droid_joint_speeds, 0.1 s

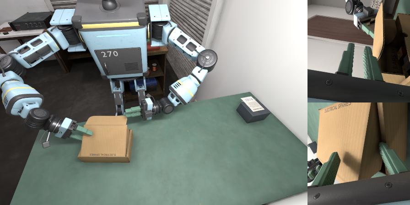R joints 94 50 -99 90 129 -41 20, 518 -164 109, 10 74 -66, -9 -66 -75, 71. L joints 91 44 -117 101 -125 -42 93, 448 42 170, 24 -96 14, 15 -10 -98, 17. Torso joints 471. Base. Camera 884 132 701, -68 6 -73, 11 99 -1

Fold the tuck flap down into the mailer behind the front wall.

[0.00, 0.01, 0.00, 0.01, 0.00, 0.01, 0.01, 0.33, -0.30, 0.04, 0.41, 0.34, 0.70, 0.60, -0.75, 1.00, 0.000, 0.000, 0.000, 0.00]
